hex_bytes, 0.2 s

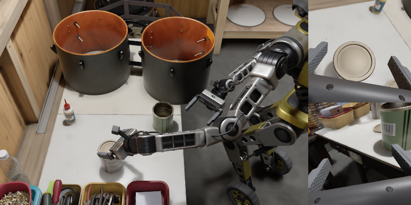R 194 1104 908, -68 17 -72, -73 0 69, 110. L -160 1014 697, -65 62 45, 56 0 83, 110. Camera 1164, 0 75 66, 100 0 0

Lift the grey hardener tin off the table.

8008008008008008000007FD7D580980F80D7F1000
